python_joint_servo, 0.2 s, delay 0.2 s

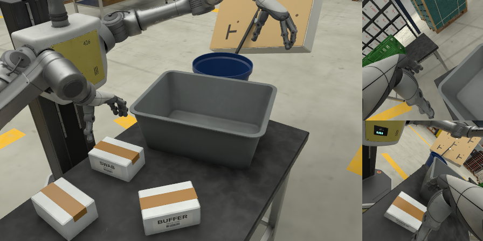R joints 51 68 -18 126 121 -87 -28, 475 -219 946, 0 0 -100, -15 99 0, 104, tips 8 -21 127, 25 123 128, 6 123 129, -11 123 126. L joints 91 62 -58 84 76 -84 43, 766 297 1097, 0 0 -100, -100 -1 0, 104, tips 9 10 133, 25 -112 135, 7 -113 135, -11 -113 131. Torso joints 544. Camera 1107 -702 1474, -48 67 -56, 82 57 -3
right.servo_j([0.895, 1.192, -0.313, 2.195, 2.103, -1.526, -0.486])
right.gripper.move(0.104)
right.move_thumb(0.008, -0.021, 0.127)
right.move_index(0.025, 0.123, 0.128)
right.move_middle(0.006, 0.123, 0.129)
right.move_ring(-0.011, 0.123, 0.126)
left.servo_j([1.595, 1.075, -1.006, 1.471, 1.321, -1.474, 0.744])
left.gripper.move(0.104)
left.move_thumb(0.009, 0.010, 0.133)
left.move_index(0.025, -0.112, 0.135)
left.move_middle(0.007, -0.113, 0.135)
left.move_ring(-0.011, -0.113, 0.131)
torso.move(0.544)

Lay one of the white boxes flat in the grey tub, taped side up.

right.servo_j([0.819, 1.174, -0.342, 2.228, 2.027, -1.484, -0.516])
right.move_thumb(0.008, -0.020, 0.128)
right.move_index(0.025, 0.123, 0.129)
right.move_middle(0.006, 0.124, 0.129)
right.move_ring(-0.011, 0.123, 0.125)
